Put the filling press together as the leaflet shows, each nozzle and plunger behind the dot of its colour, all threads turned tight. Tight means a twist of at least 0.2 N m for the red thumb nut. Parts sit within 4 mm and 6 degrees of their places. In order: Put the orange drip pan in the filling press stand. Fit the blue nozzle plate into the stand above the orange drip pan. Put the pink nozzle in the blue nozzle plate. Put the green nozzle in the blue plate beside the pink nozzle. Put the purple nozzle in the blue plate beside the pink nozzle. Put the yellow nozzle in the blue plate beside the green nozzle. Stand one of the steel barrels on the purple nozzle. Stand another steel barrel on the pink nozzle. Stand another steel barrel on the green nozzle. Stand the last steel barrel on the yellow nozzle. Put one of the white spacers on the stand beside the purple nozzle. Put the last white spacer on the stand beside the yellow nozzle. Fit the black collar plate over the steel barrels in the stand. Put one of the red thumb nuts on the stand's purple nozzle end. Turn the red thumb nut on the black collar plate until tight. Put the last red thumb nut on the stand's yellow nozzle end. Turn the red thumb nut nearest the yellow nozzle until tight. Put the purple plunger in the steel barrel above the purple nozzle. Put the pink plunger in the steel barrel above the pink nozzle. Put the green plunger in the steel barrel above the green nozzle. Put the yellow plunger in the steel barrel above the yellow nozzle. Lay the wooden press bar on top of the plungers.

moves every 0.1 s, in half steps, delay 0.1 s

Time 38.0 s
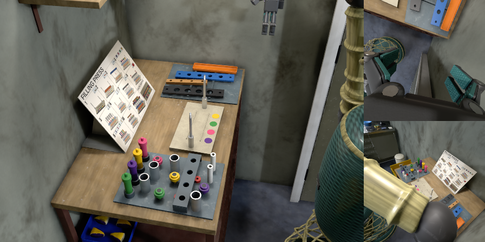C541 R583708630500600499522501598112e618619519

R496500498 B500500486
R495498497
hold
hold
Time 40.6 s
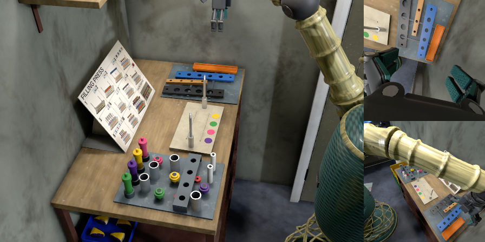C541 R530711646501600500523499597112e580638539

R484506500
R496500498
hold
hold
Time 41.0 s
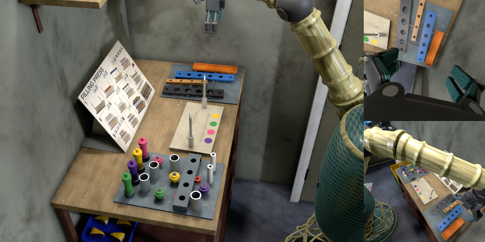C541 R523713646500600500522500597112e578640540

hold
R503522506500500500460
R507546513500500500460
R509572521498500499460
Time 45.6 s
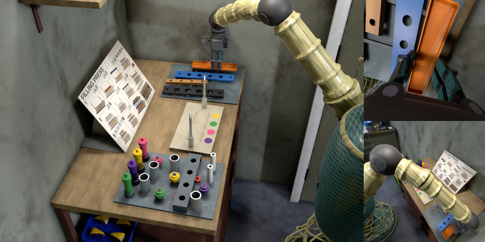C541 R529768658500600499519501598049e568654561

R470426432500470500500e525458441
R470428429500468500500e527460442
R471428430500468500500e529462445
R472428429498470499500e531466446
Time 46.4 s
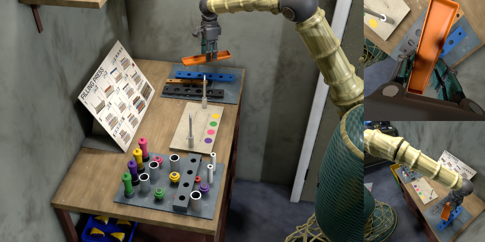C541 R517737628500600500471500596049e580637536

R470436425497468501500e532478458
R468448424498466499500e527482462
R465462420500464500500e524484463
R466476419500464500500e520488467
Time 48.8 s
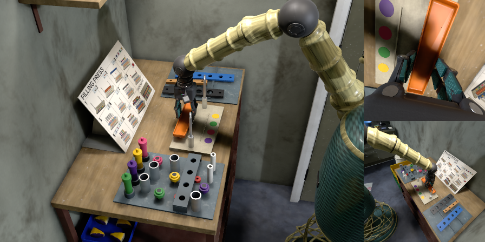C541 R490768563500600500403500526049e575640516

hold
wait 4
R521500495
R541500490
R552496487e533478486
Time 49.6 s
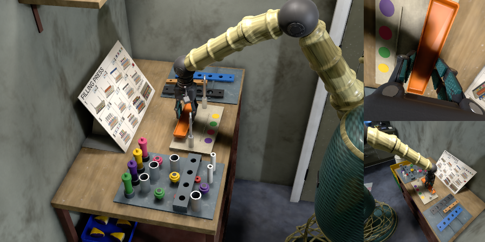C541 R491768563500600500403500526049e576639516

R550498488e531480485
R537504490e521488491
R524508493e512494495
R514512496e503500499
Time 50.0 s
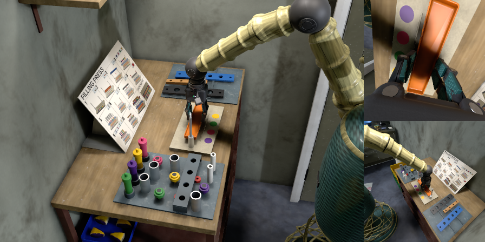C541 R501768560499600500403500526049e582635514

R505514498e494502503
R500516500e491504504
R500518500e491506504
R500516500
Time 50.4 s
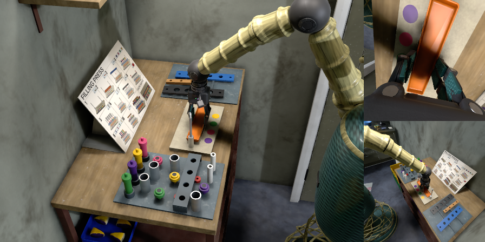C541 R503771560500600500403500526049e581635514

R500510500
hold
hold
hold
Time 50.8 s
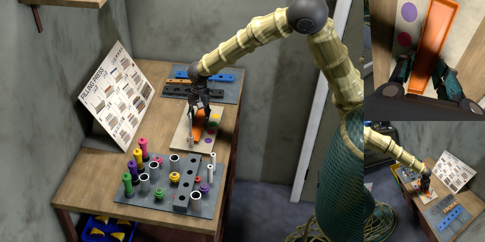C541 R503773560500600500403500526049e580636514

R487500502
R471494507
R461486509
R447482515502500505506
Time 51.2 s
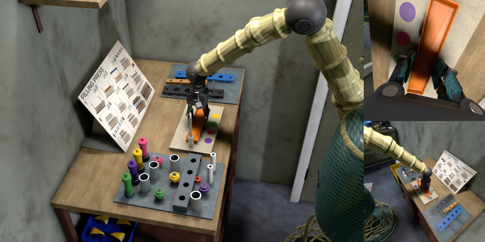C541 R502773560503600499404503526050e579637515

R440490515e484510505
R444506516e485510503
R463524510e491506504
Re498504504
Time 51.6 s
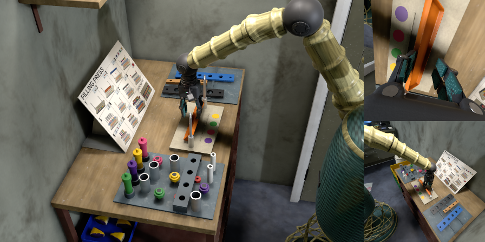C541 R495764562505600498404506526050e576638515

hold
R495506502500500500500
hold
R497508501
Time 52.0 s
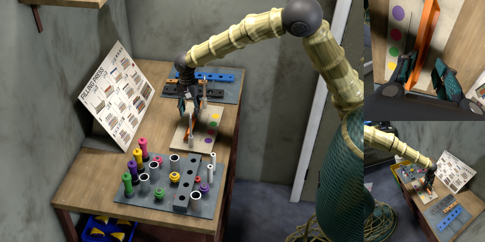C541 R493764563505600498404505526046e576639515

R500508500501500503500
hold
hold
R500508500
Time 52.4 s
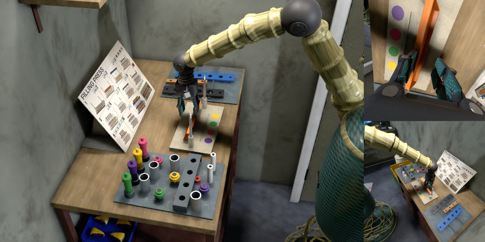C541 R493764563505600498404506526046e576639516

hold
hold
hold
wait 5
R490500502496496507517
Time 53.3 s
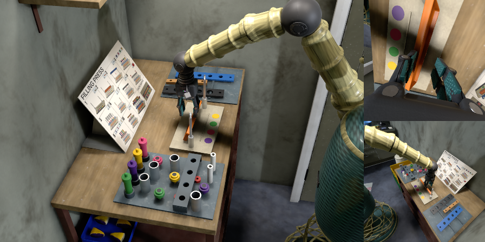C541 R493764563505600498404506526046e576639516

R483492502493494512500
R483488502494496511500
R489488499496496507500
R495494497
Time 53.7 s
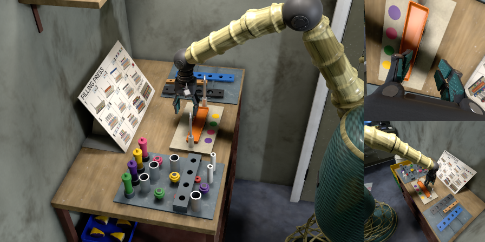C541 R490762563500600495403501524063e579637521

R499498502
hold
hold
hold
hold
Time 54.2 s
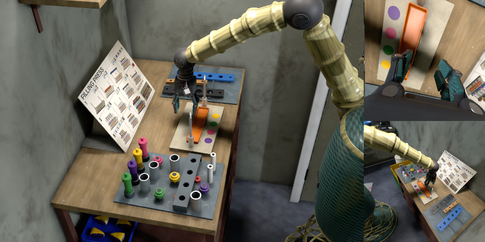C541 R490761563498600494403500522063e579637522

hold
hold
R522508493503502499500e508492481
R545516488504504500500e515488467
R554518484507504499500e522486464
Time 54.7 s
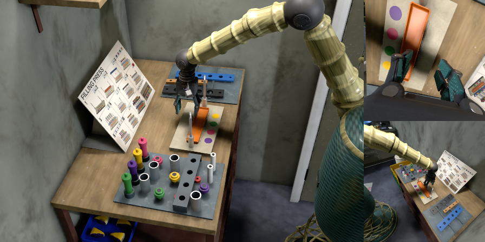C541 R493763562498600495403500523063e580636520

R550518486507504499500e520490467
R537514490505504498500
R523508494
hold
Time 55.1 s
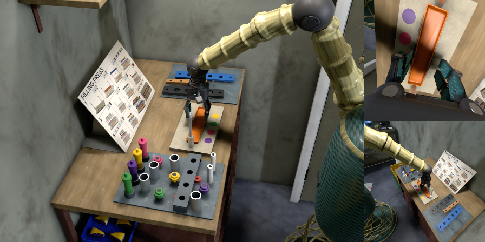C541 R502766560498600500403499526063e584634513

hold
R500500500
hold
hold
hold
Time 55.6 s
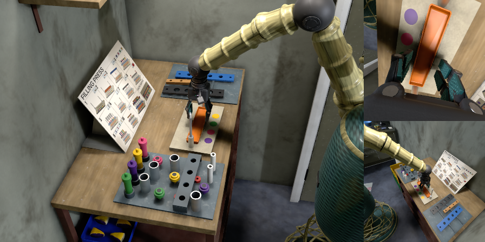C541 R503766560499600500403499526063e584633513

hold
hold
R500520500
R498538499501500498500
R498540499
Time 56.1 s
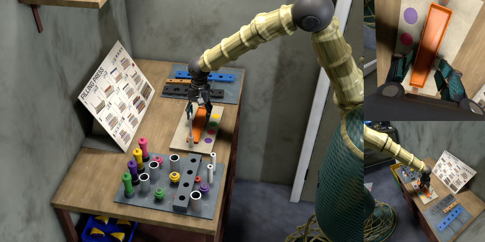C541 R503769560499600500404499526063e584634514

R499530497
R501518498
R500512500
hold
